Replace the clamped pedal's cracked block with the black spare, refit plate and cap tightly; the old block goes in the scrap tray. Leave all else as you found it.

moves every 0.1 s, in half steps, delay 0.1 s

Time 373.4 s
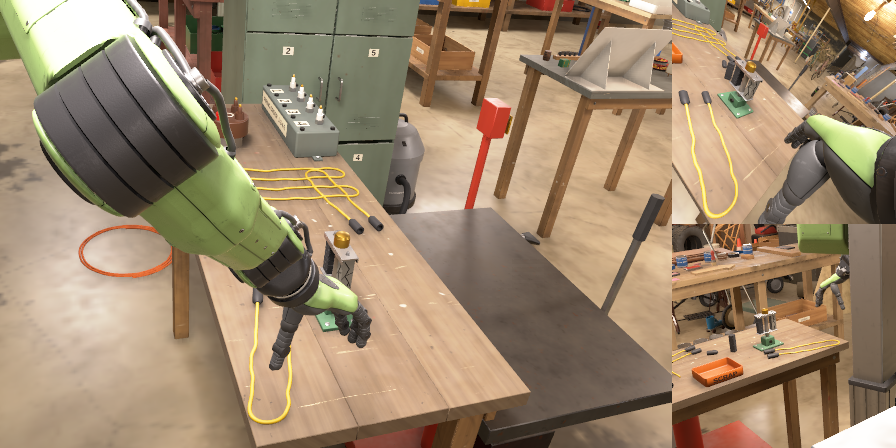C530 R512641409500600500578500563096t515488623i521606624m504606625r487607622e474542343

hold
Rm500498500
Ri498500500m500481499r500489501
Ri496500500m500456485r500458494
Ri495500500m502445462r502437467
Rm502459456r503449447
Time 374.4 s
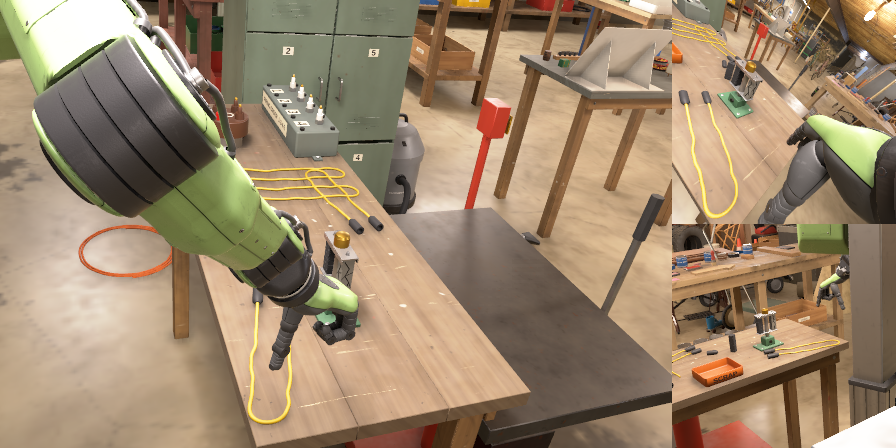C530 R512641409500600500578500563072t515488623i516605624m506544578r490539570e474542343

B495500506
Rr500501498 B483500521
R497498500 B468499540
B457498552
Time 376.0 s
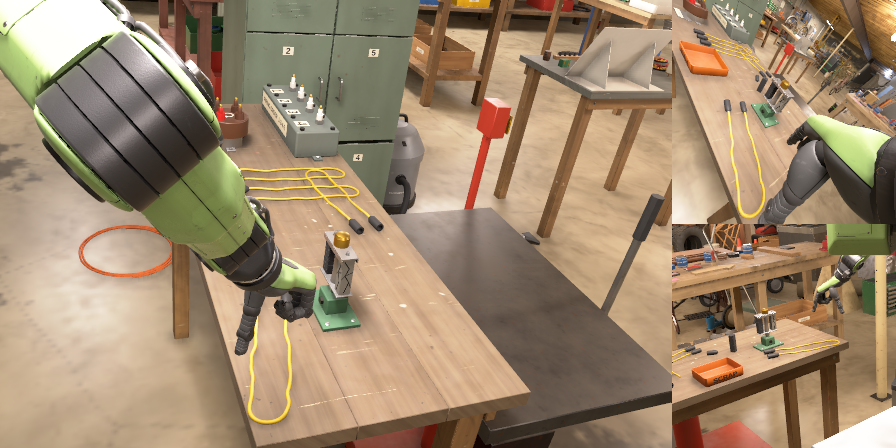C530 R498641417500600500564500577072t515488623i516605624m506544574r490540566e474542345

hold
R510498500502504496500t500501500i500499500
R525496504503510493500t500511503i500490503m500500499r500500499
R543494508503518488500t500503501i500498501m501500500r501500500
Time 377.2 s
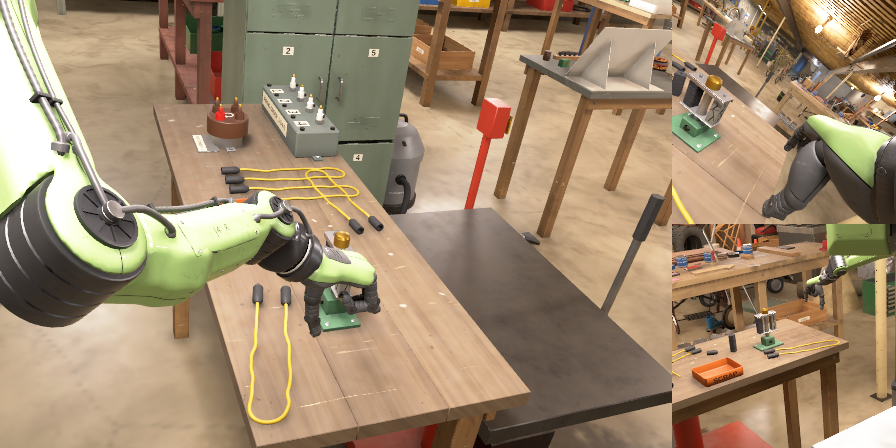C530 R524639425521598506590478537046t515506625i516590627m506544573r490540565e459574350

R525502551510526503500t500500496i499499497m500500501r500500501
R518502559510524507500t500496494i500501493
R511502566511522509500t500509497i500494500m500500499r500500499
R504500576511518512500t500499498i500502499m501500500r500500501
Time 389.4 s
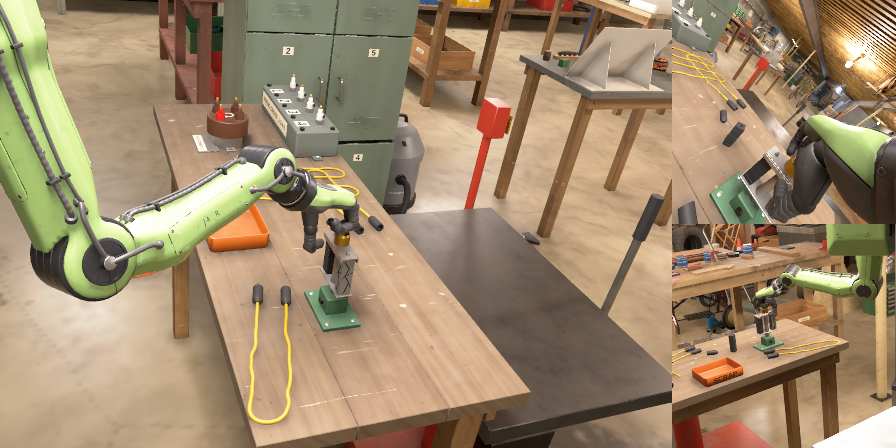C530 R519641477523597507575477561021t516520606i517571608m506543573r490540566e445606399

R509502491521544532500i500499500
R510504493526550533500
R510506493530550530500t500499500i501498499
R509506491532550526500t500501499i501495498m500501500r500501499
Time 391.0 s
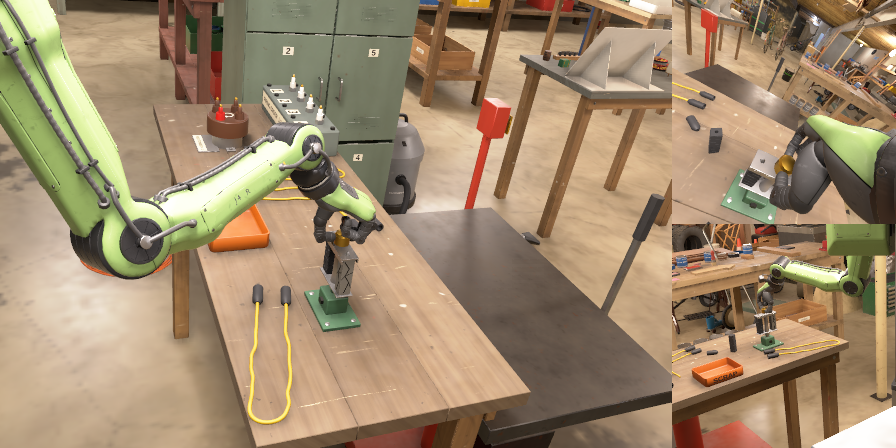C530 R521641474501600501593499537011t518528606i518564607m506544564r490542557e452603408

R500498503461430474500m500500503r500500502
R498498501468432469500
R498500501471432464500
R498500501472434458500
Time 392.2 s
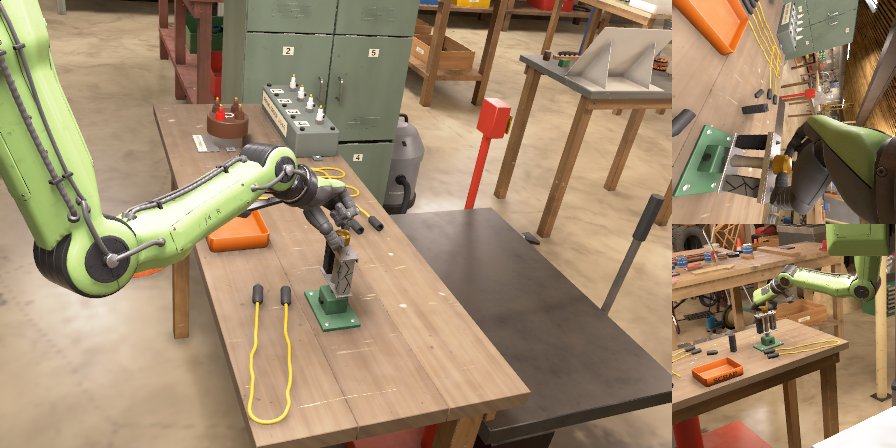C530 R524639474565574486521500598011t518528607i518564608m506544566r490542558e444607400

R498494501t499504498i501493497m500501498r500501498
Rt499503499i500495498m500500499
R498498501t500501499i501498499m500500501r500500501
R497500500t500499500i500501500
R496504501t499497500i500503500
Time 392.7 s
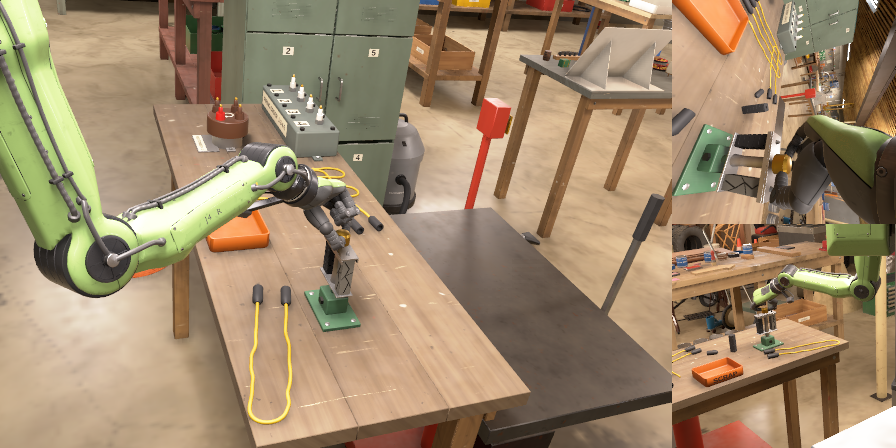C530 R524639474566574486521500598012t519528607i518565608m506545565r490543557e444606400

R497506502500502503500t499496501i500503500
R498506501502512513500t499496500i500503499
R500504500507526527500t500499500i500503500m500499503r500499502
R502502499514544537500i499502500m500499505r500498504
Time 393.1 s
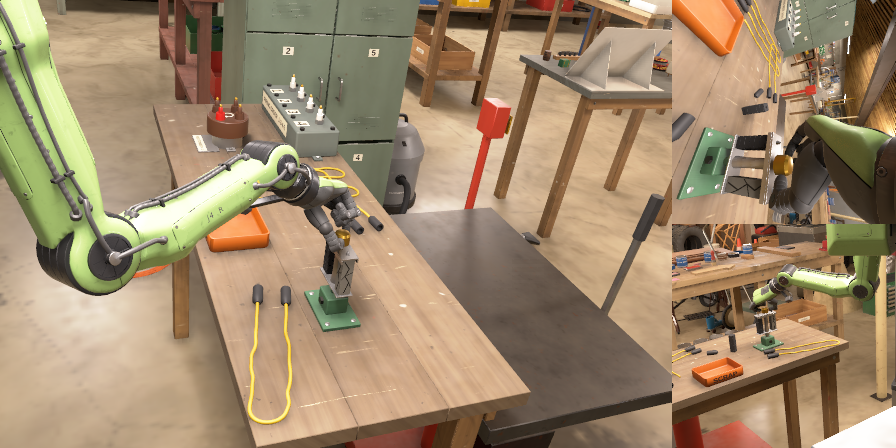C530 R523640474557580482530500595018t517524607i518569608m506544566r490543558e445606403

R502502499520556545500m500500506r500498506
R502500499525564544500m500500506r500499505
R502500499528566539500r500499504
R500500497532568534500
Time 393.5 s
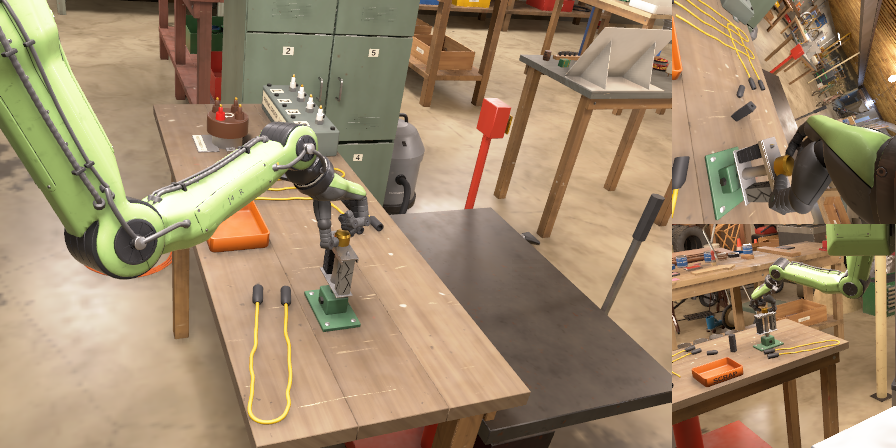C530 R522641474520596481569499572017t518524607i517569608m506544573r490541565e451604409

R500500497536568529500t499500500m500500501
R500500497539568523500
R500500497544566520500
R499502496549564514500
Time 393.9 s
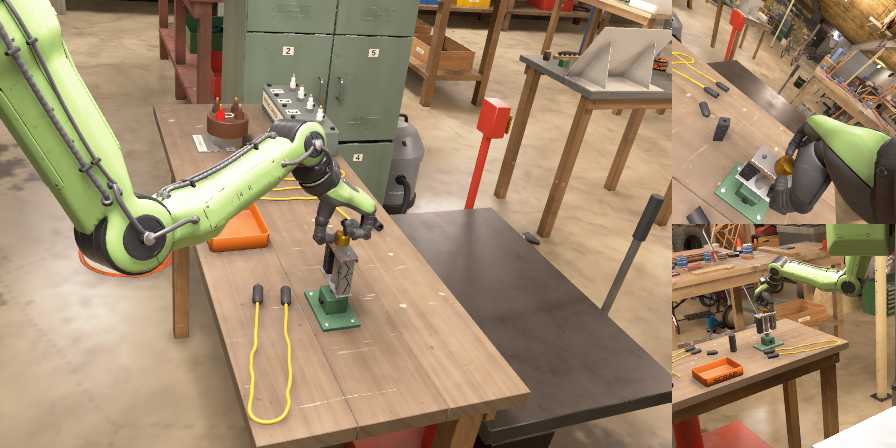C530 R521641475499600506596499529017t517525607i517569608m506544574r490540566e452604407

R498502497554558510500t500504500i500496500
R498502497549544506500t501505500i501495500
R498504497538528502500i501495500
R500502500523514501500t500498499i500500499
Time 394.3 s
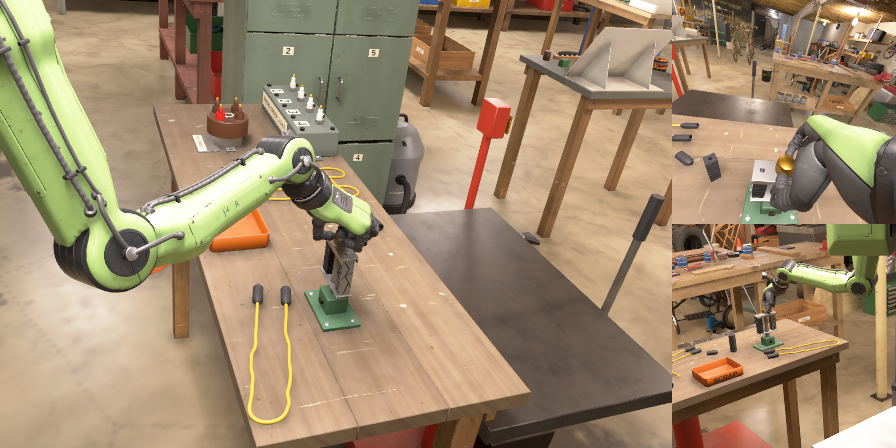C530 R521641475502591540600500496012t517527607i518566608m506544574r490540566e448605399

R501502502506504501500t500500499i500498499
R501500502486490501500t500503498i500495498m500500497r500501498
R501500502470478500500r500500497
R501498504455462496500m500500497r500500497
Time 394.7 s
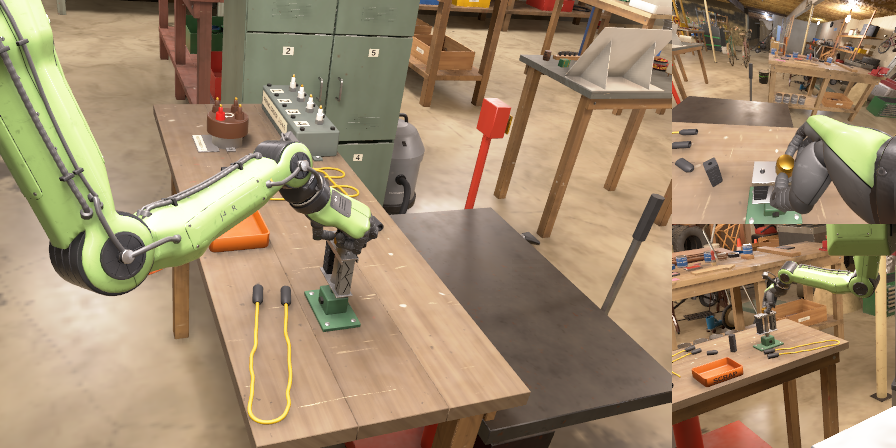C530 R521641475500594533600500501012t517527606i518565607m506544572r490541564e449604401

R501498504448448493500t500504499i501496499m500500497r500500497
R501498504449438488500i501495499m500500497r500500497
R500498503453434482500t500505498i501495498m500500497
R500500503458432479500m500500497r500501497
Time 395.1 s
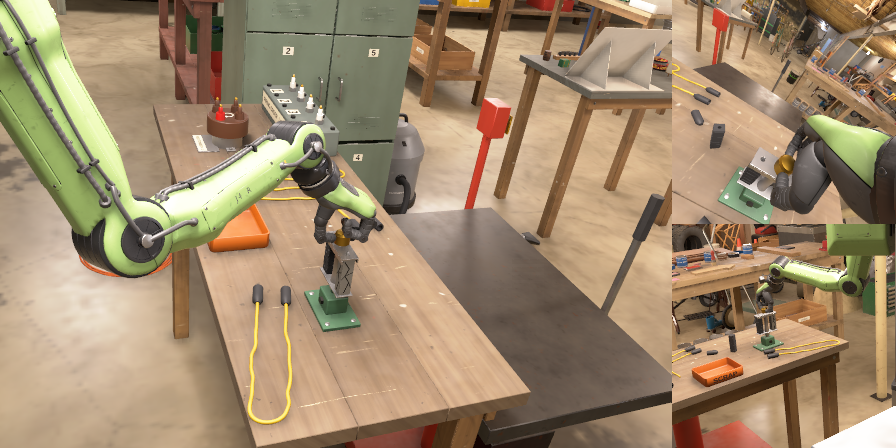C530 R522641474502600497590499543011t517528606i518565608m506544568r490540560e452603408

R500500503461432474500i501494498m500500497
R498500501468432469500t501505498m500500497r500501497
R498500501470432465500m500500497r500501498
R498502501472434458500m500501498
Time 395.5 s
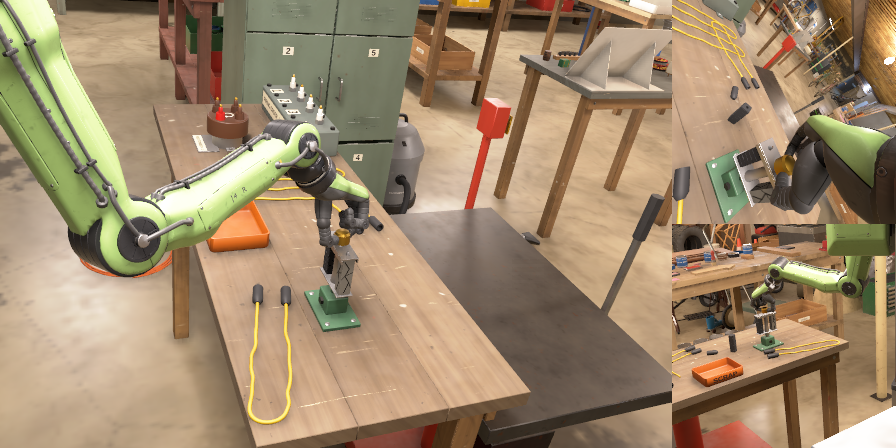C530 R522641474531593479557500582011t518528607i518564607m506544564r490542557e449605407

R498502501477438455500r500501499
R497500500483450460500m500501499
R499500498489464468500
R500494500496482481500
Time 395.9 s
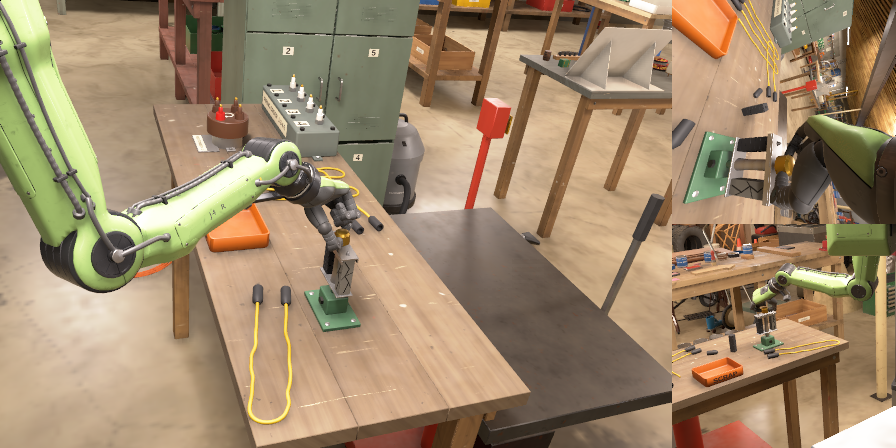C530 R523640474563576485523500597011t518528607i518564607m506545563r490543556e444607401

R500488500
hold
hold
hold
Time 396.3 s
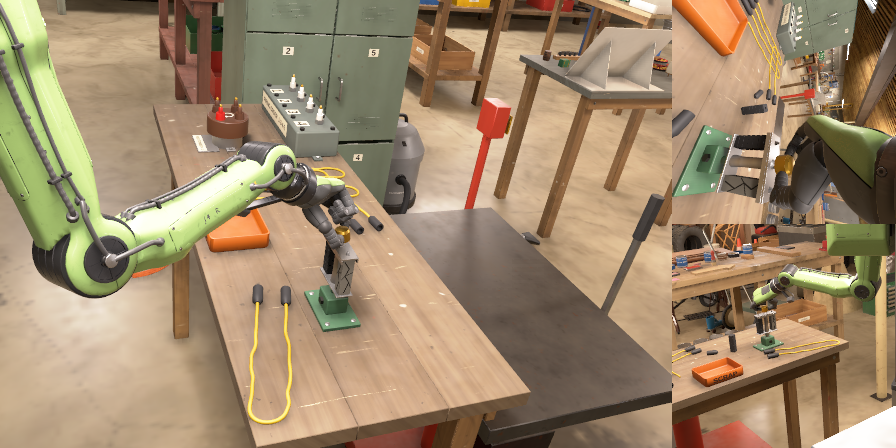C530 R523638474566574486521500598011t518528607i518564608m506545563r490543556e443607400

R500492500
R500484503
R494482519500500503500
R485486541501496504500
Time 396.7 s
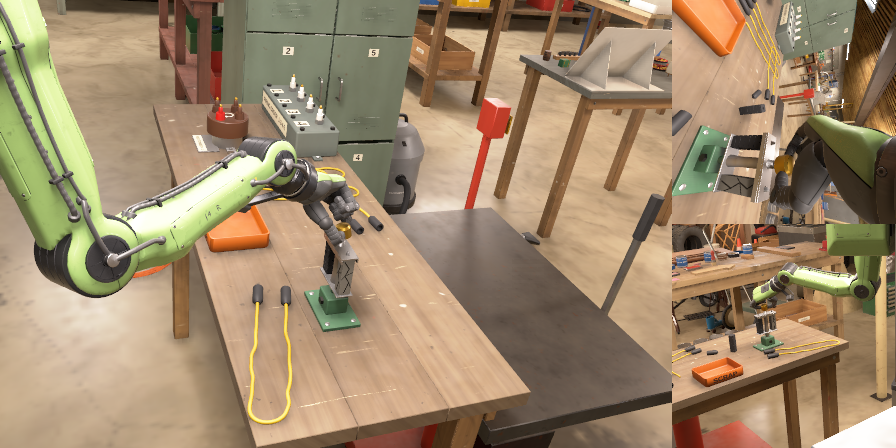C530 R523636476565575486521500598011t518528607i518564608m506545563r490543556e444607402

R475498568500492507500
R468514585501490509500
R465530592501488509500
R466542589501486509500
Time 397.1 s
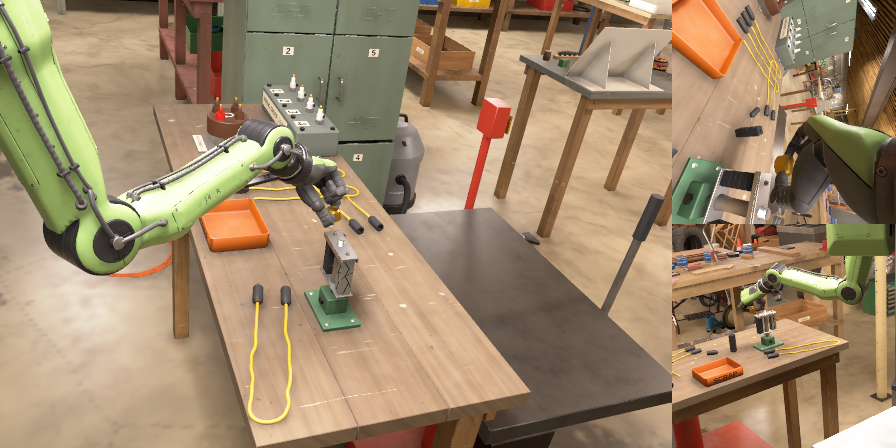C530 R517639492561578491514500599011t518528607i518564608m506545563r490543556e441607417

R468558582500488507500
R471570573502488506500
R476580559502492506500
R480584547502494506500
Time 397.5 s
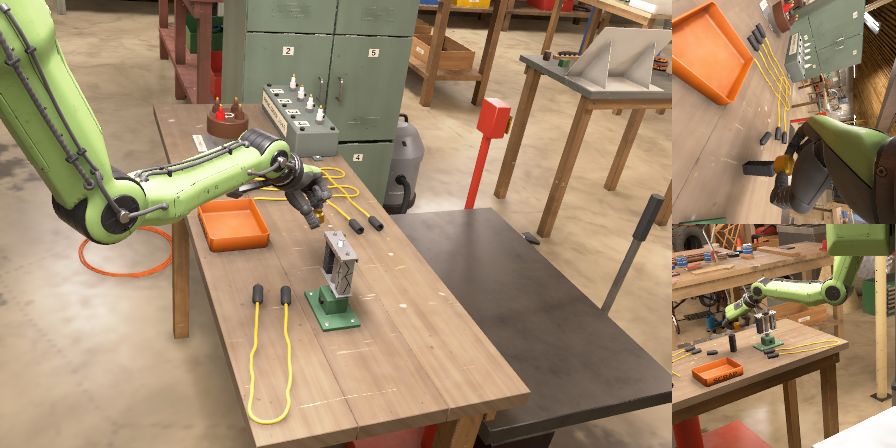C530 R512653508558581496506500600011t518528607i518564608m506545563r490543556e439605430

R485582533501496504500
R490576520
R494566512501500502500
R495554506
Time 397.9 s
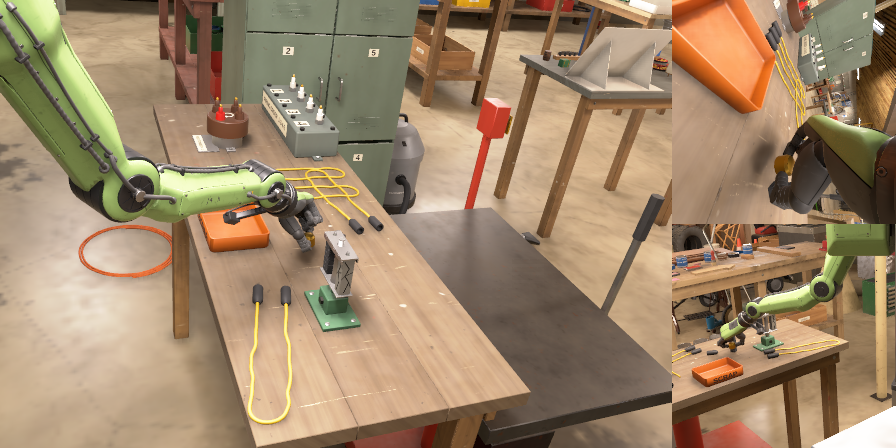C530 R510670513556583497505500600011t518528607i518564608m506545563r490543556e442601437

R497538502
R497524500t499504498i500496498
R498512501t500501499i500498499
Rt500499500i500501500
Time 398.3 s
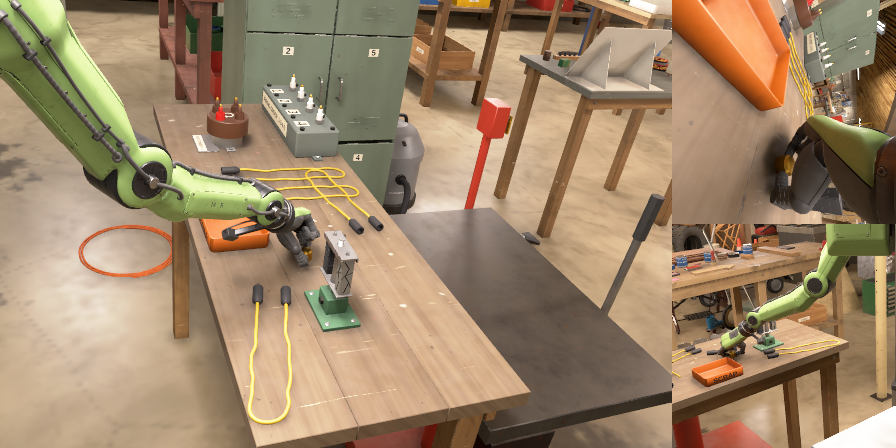C530 R510676514556583498505500600011t517528607i518565607m506545563r490543556e445599441

R500500500498500501500t500497500i500502500
R500498500t500496500i500503500
R500498500t500495500i500504500
Rt499496500i499505500m500499505r500498504
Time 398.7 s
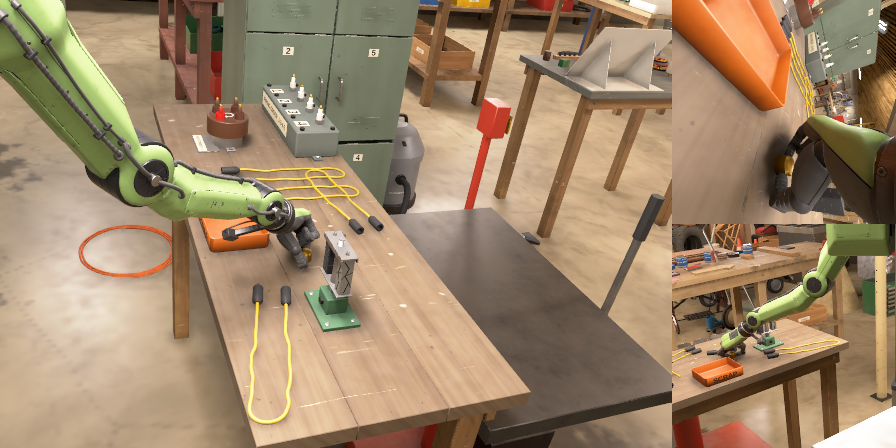C530 R510676514556583497505500600017t518524607i518568608m506545563r490543556e445599441

Rt499498500m500499506r500499505
Rm500500506r500499505
R500496500t499497500i499503500m500500506r500499506
R500480500i500503500m500500505r500499505
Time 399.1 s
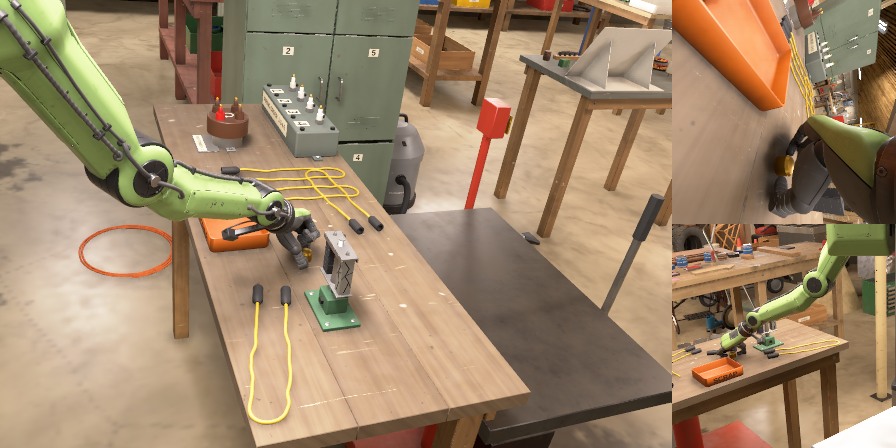C530 R510676514556583497505500600021t517522607i517572608m506544570r490541562e445599441

R499462498m500499504
R500448493501502502500i500501500
R500440483501506504500
R501438467501514512500
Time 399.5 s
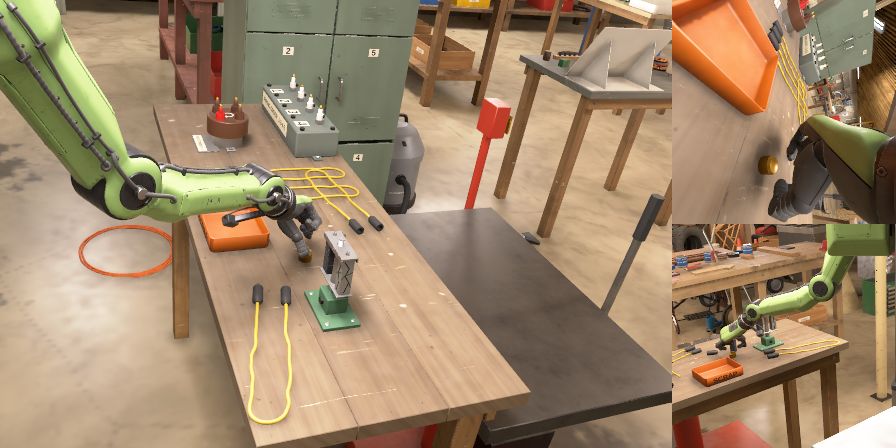C530 R509665512554584496507500600024t516519607i517574608m506543574r490540566e440603435

R500438453502520516500
R503438439504530522500
R507438431505538524500
R511442433506542525500
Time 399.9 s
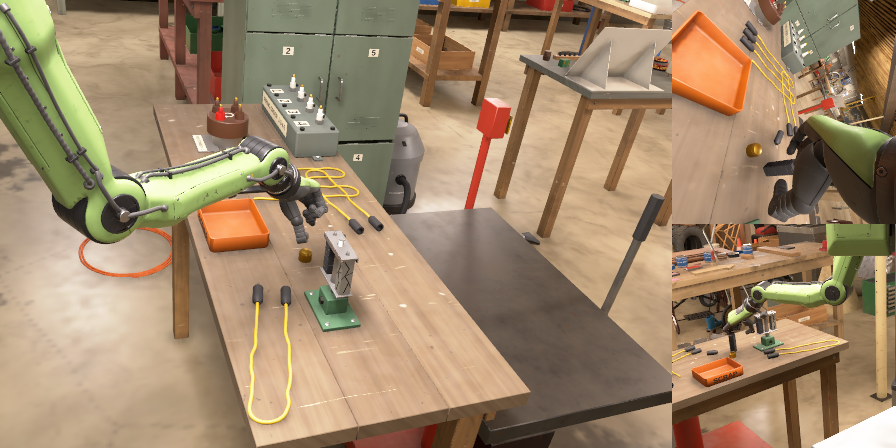C530 R509652500540591489527499596024t516519607i516574608m506543574r490540566e439606425

R514450438508544524500
R517460445510544520500
R521466450511544519500
R523472456511546519500
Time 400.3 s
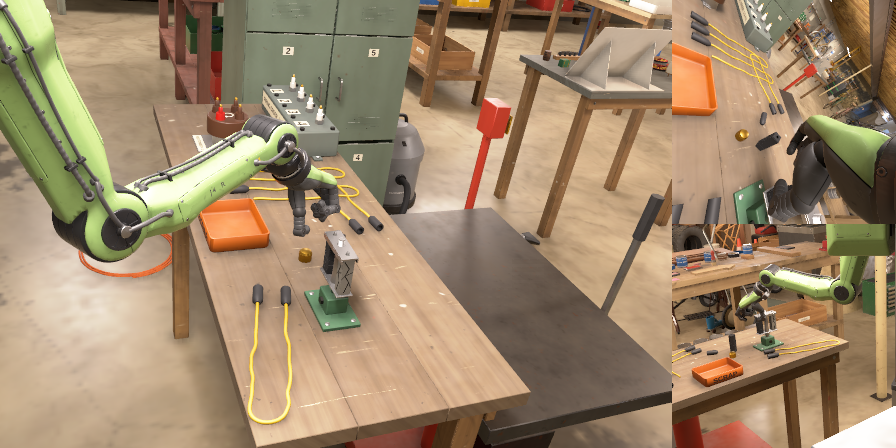C530 R511643487520597486557499582024t516519607i516574608m506543574r490540566e443606417

R525476460512546516500
R527480463515546514500
R529484464517548513500
R531490468517548513500
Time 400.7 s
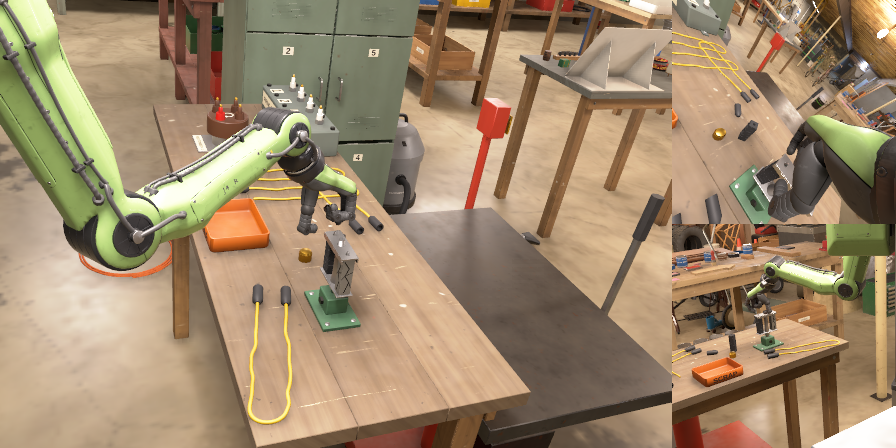C530 R516639479505600493582500557024t516519607i516574608m506543574r490540566e449605412

R532494472515544511500
R526504478513534508500
R520510483511524505500
R510508490506512501500
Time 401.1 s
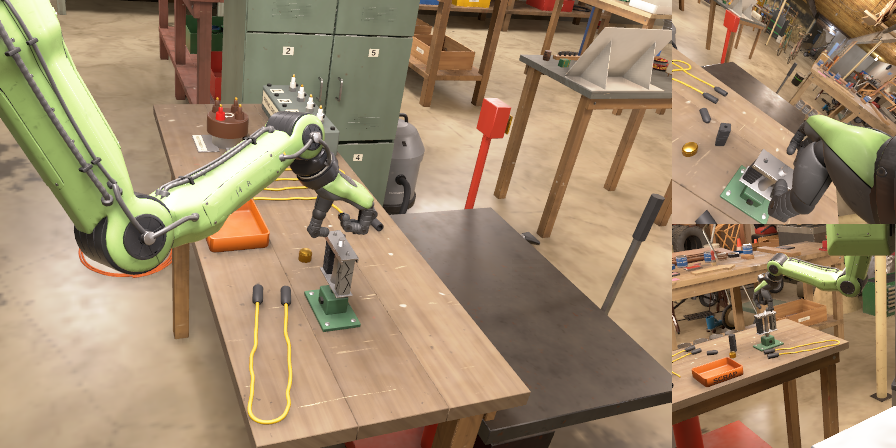C530 R521640475499600503594500533025t516519607i516574608m506543574r490540566e452603408

hold
hold
R500512500
R500526500500498500500t501504500i501496500
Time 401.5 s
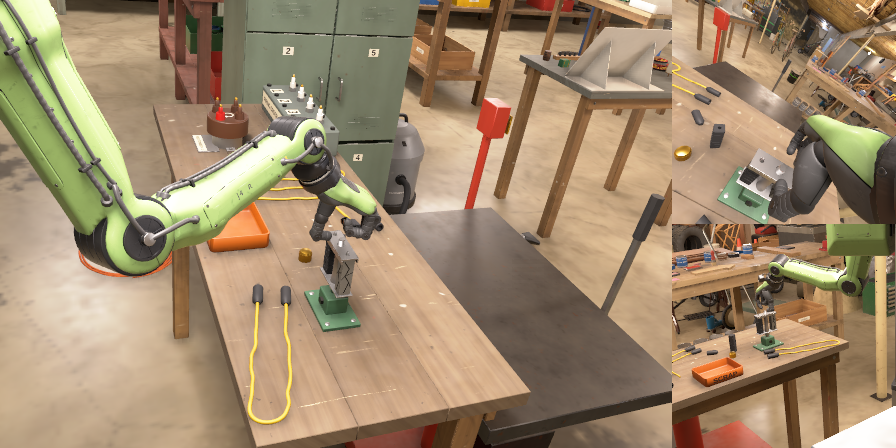C530 R521641474499600504595500532024t516519607i516574608m506543574r490540566e452603408

R499528498t501505500i501495500
R499522498500498500500i500495500
R498514501500498500500i500495500
R498504501t500502500i500495500
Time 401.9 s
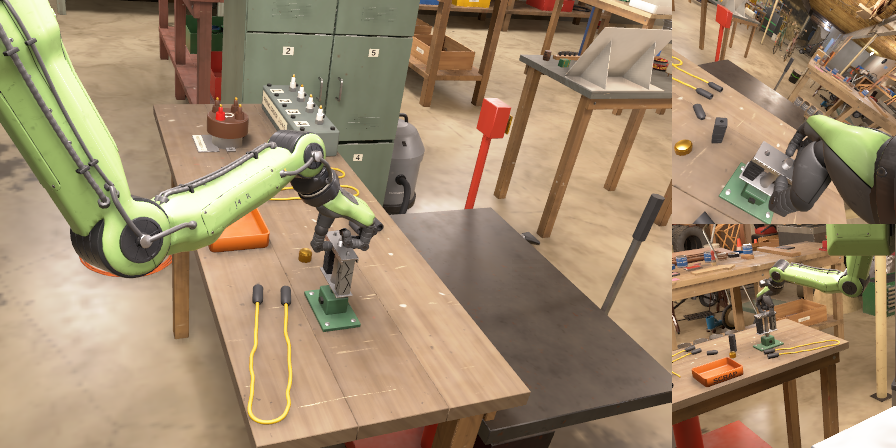C530 R521646474499600504594500533017t517524607i517569608m506543574r490540566e451604408

Rt500502500i501495500
Rt500499500i500499500
Rt500501499i501497499m500500499
Rt500504498i501495497m500500497r500500497
Rt500502499i500497498
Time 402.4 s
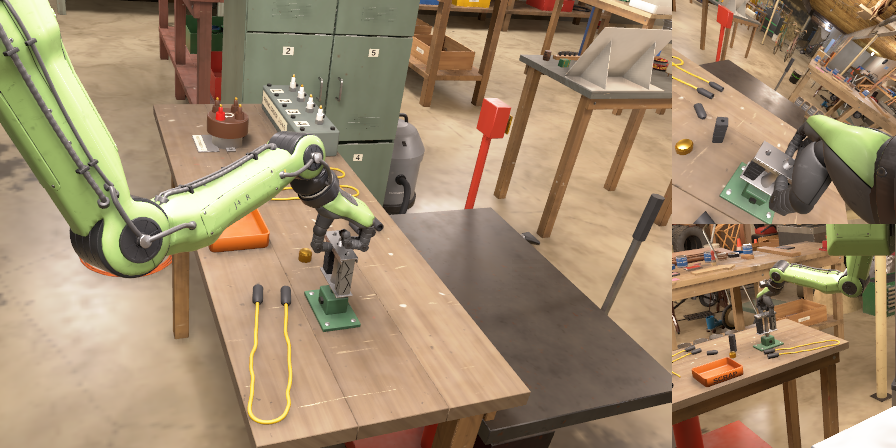C530 R521646474499600504594500534015t517525606i518566608m506543573r490540565e451604408

Ri500498499m500500497r500500497
Rt500500499m500500497r500500497
R500486500m500500497
R500474500500502500500r500501498
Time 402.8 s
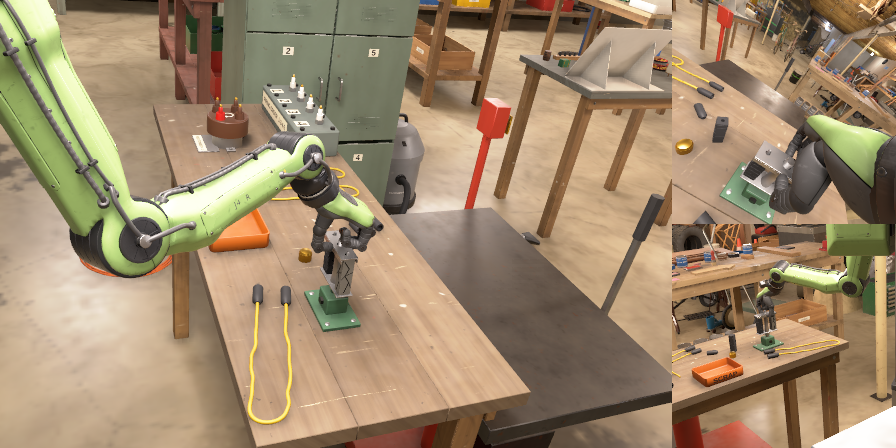C530 R521645474499600503594500534015t517525606i517567608m506543569r490540561e451604407

R500468500500504500500t500502500i501496499m500501498
R502468496500504500500r500501499
R517472485500510500500
R535482470500520500500t500503499i500495498m500500499r500500499
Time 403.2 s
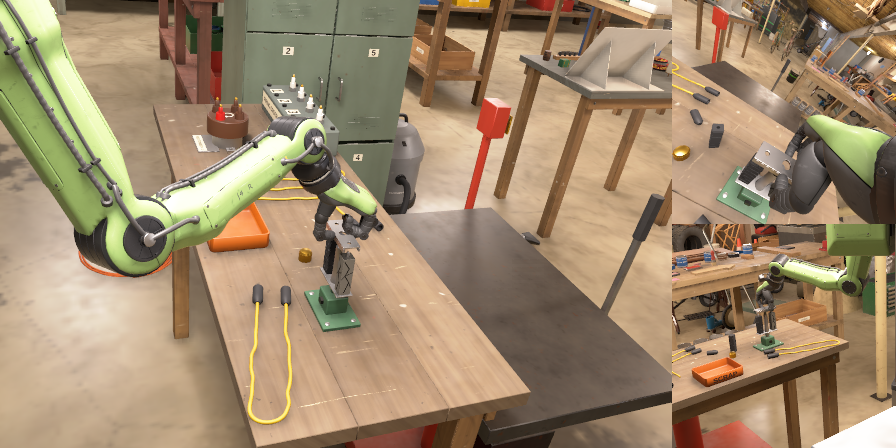C530 R523638473499600503596500529015t517525607i518566608m506544567r490542560e454603407

R554500451500528500500m500500498r500501498
R566514437500532500500t500504498i501494497
R568526426500534500500i501493497m500501498r500501498
R561536424500532500500t500505498m500501498r500501498
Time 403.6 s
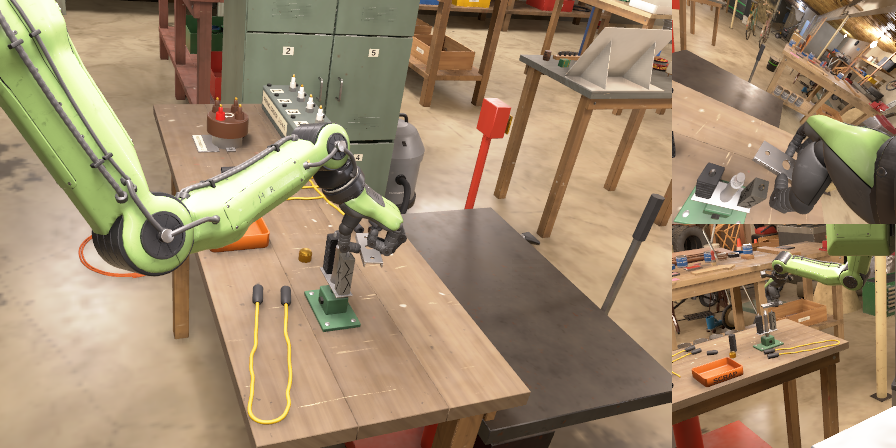C530 R535641460500600504600500507015t517526607i517566608m506545565r490543558e461599402

R545550423500526500500
R531564423500520500500
R511576430m500500499
R498582440
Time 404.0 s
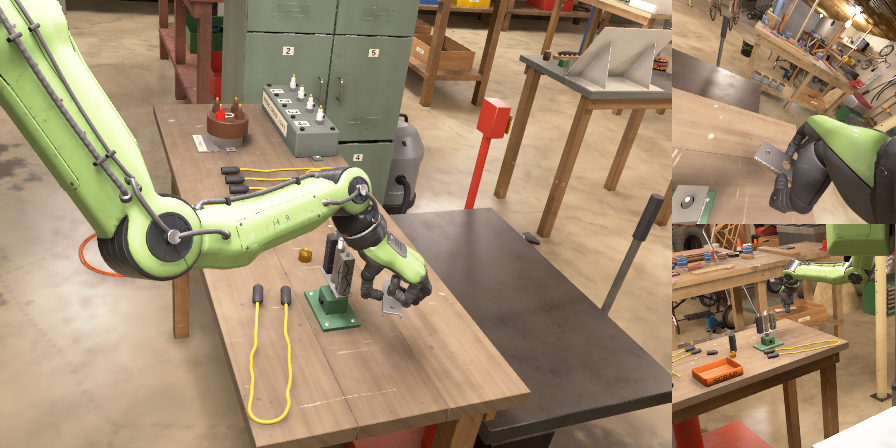C530 R542655445500600504600500492015t517526607i517566608m506545563r490543556e462597396

R485586452500492500500
R480582465500488500500
R483570480500486500500
R491556491500488500500
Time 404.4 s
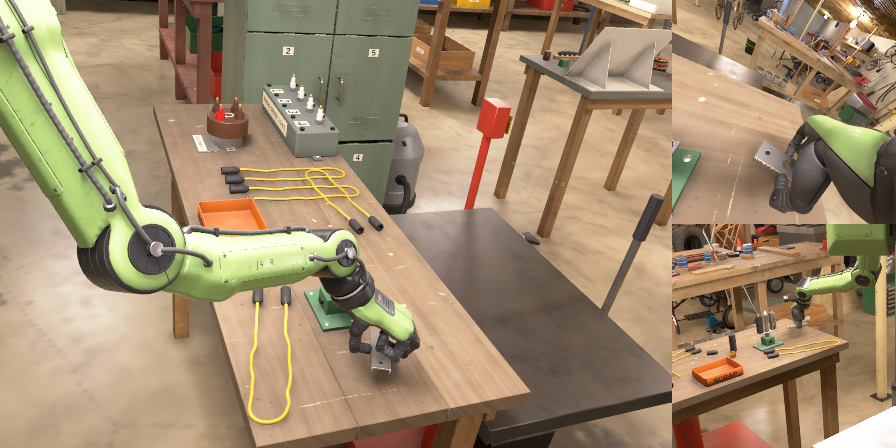C530 R539672437500600503600500499015t517526607i517566608m507545563r490543556e458599393

R499536498500492500500
R501522502502496499500t500503499i501494498
R500510500t500501499i500498499
R500504500500498500500t500499500i500501500
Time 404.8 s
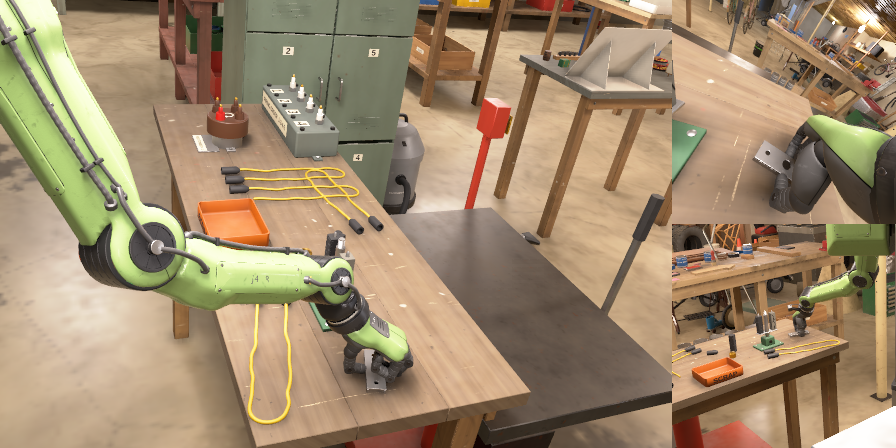C530 R539678437500600504600500503015t518526607i517567608m507545563r490543556e458600395

R500502500t500498500i500502500
Rt499496500i499504500
Rt499495500i499505500
hold
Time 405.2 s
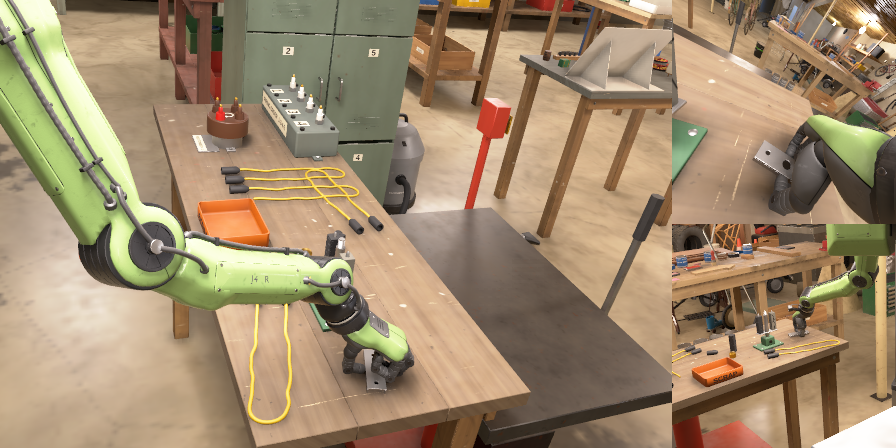C530 R539678437500600504600500503020t517522606i517570607m507545563r490543556e458600396

R499500498t500497501
Rt500498500i500503501
R500498500t500498500
R500488500500504500500
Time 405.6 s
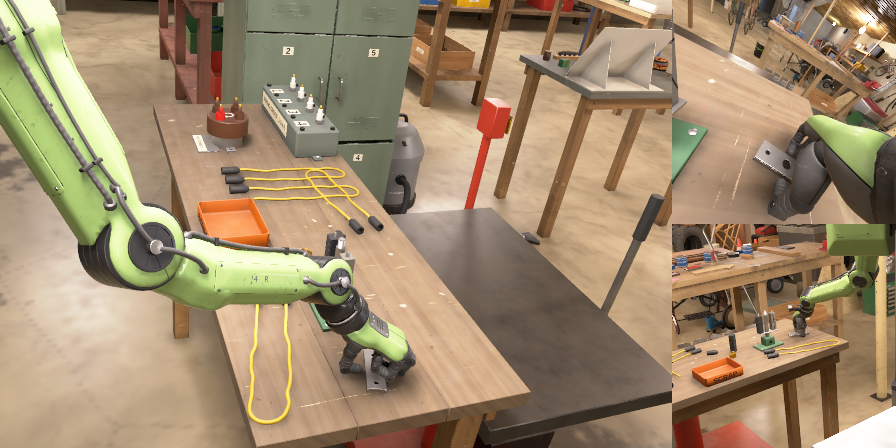C530 R538678437500600504600500503025t517519606i517573608m507545563r490543556e458600395

R500474500500506500500t500501500i499501501
R500460500500508500500t500502500m500499504r500498504
R500456500500510500500t500502500i500499500m500498507r500499505
R500462500500508500500i500499499m500498507r500499505
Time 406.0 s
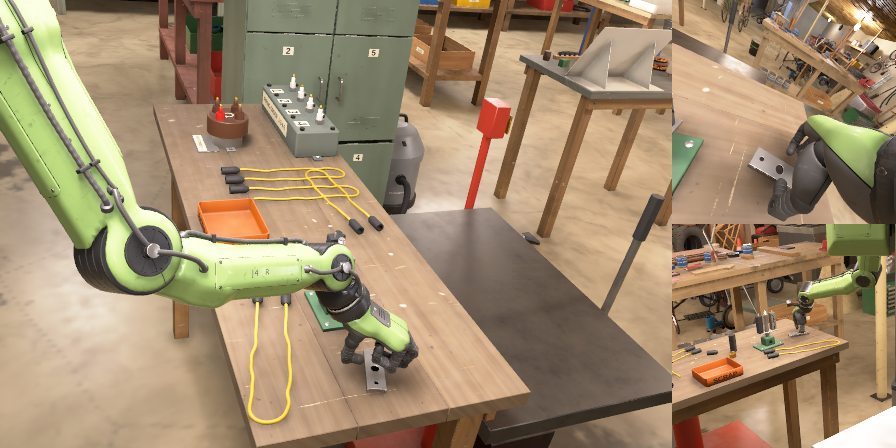C530 R539670437500600504600500497023t517520606i516574608m507544566r490542559e458599392

R498474501500506500500t500501500m500500507r500499505
R498486501m500500505r500499504
Rr500499504
hold
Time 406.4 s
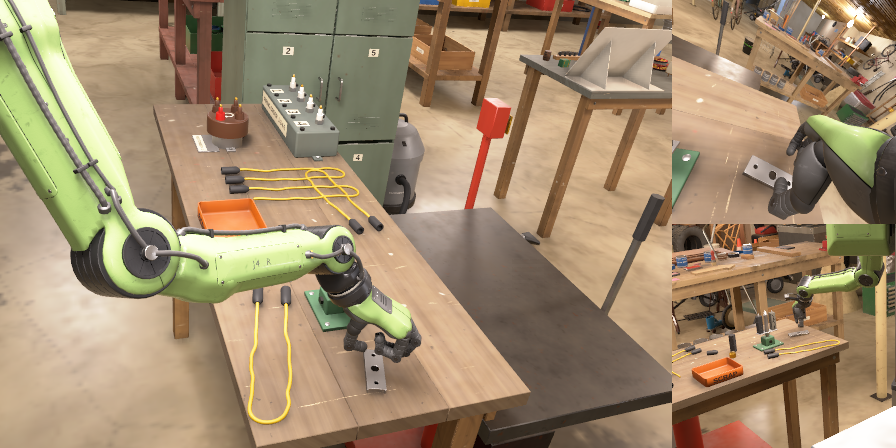C530 R538667437500600504600500495022t517521606i517573608m506543574r490541565e458599390

hold
Rt500499501i500501502
Rt501495508i499507510
Rt501484516i498520516
Rt500473515i499526513
Rt501473508i500520506
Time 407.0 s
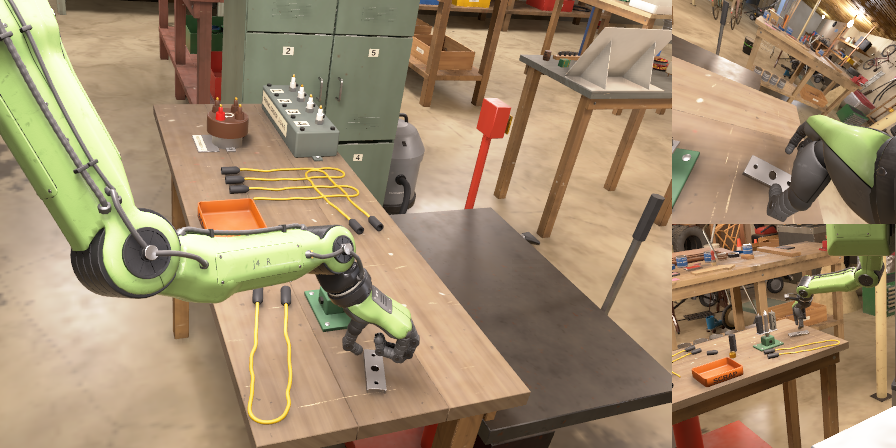C530 R538667437500600504600500495047t518506622i514593624m506543574r490541566e458599390

Rt498482501i501510501
Ri501505499
Ri500503499
Rt499499500
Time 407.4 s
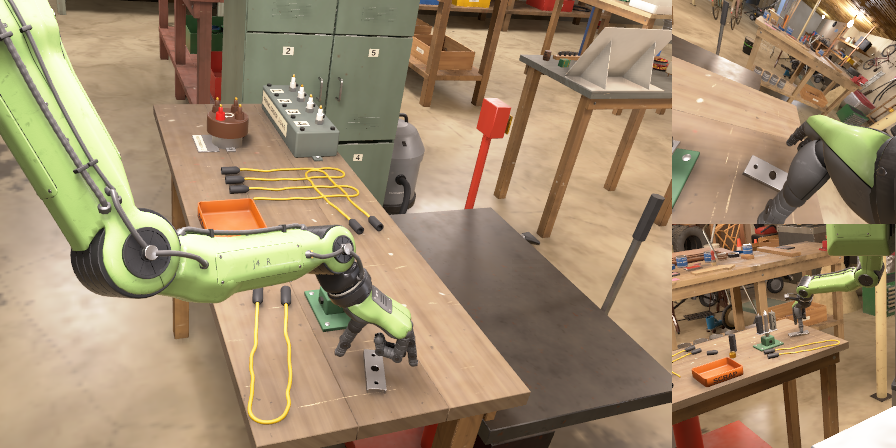C530 R538667437500600504600500495071t516488623i515604624m506543574r490541566e458599390

hold
Rt500505501i500496501
R500496500500502500500t500504501i500491503
R500488500t500503501i500494502
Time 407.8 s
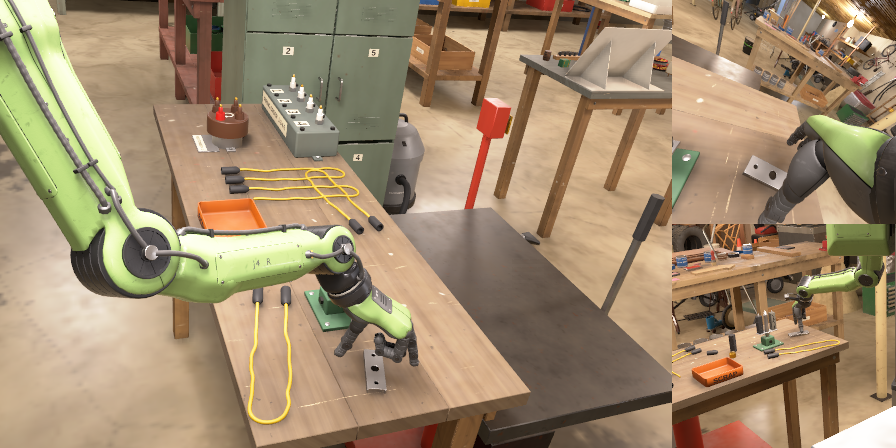C530 R538667437500600504600500494067t515490624i515602625m506543574r490541566e458599390

R498480504500502500500t500506501i500493501
R497476507500502500500t500507501i500497500
R495472511t500504501
R492470516498500501500t500503501i500502500m500500499r500500499
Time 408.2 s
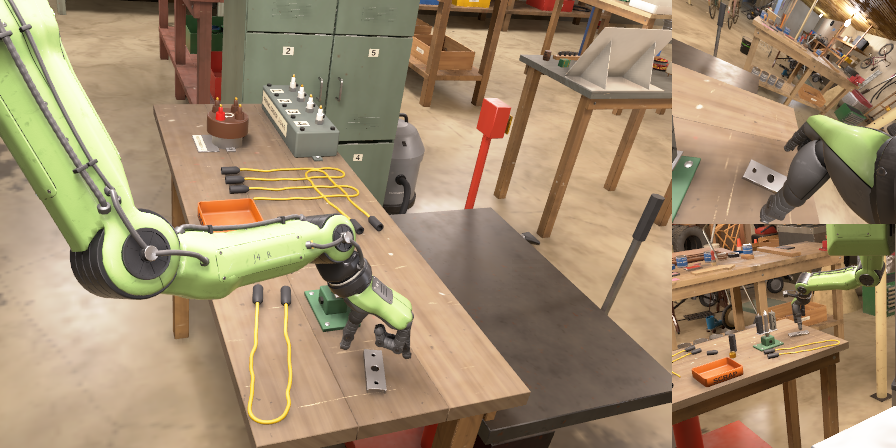C530 R538662438501600504600500493055t516497625i515592627m506543574r490541566e458599389

R488468524498496501500t500502499i500505498m500500501r500499500
R487466529498494501500t500508499i500498498
R485466533498490501500i500495499r500500501
R483468535498488501500t500499500i500501500
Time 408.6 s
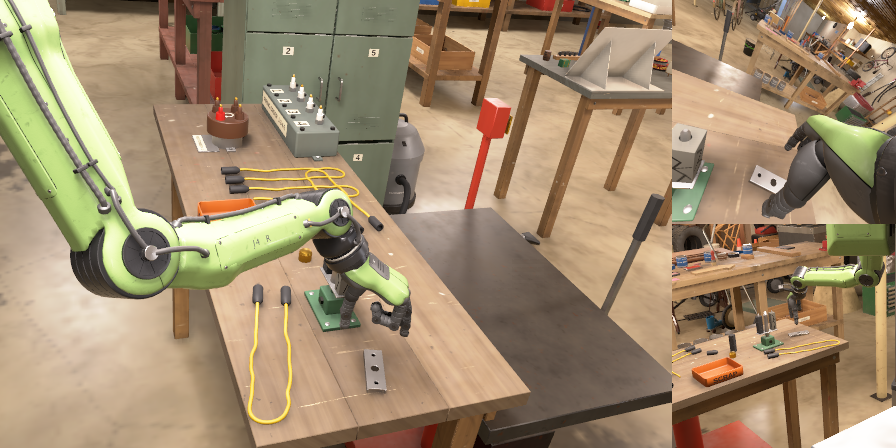C530 R535654444500600502600500497048t516504625i515591626m506543575r490540566e458599391

R481468536498488501500t500505500i500496500m500500499r500501499
R481470536498488501500t500504500i500497500m500501500r500500499
R483470537498486501500t500509499i500492499r500499500
R483470537497486500500t500504499i500491499r500500501
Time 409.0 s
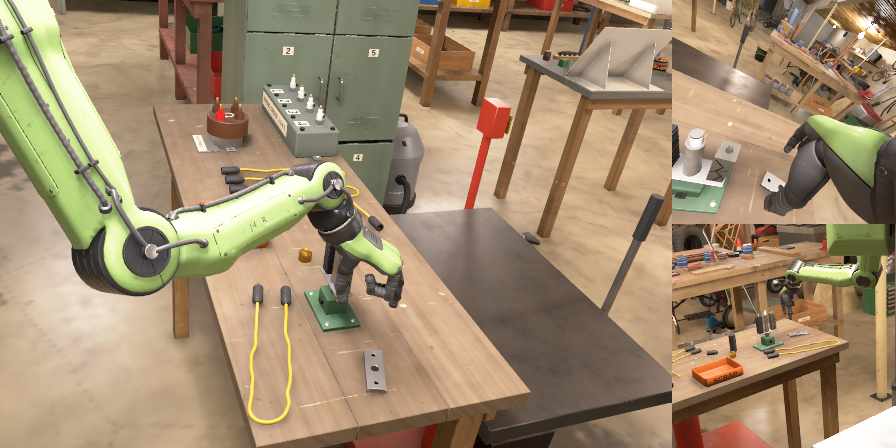C530 R532648451500600500600500506042t516508625i515587626m506544574r490540566e457600394

R483468537500486500500t500503500i500491500
R480470537500486500500t500504500i500495500m500499500
R481470536497486500500i500495500
R483472535497486500500t500505500i500495500
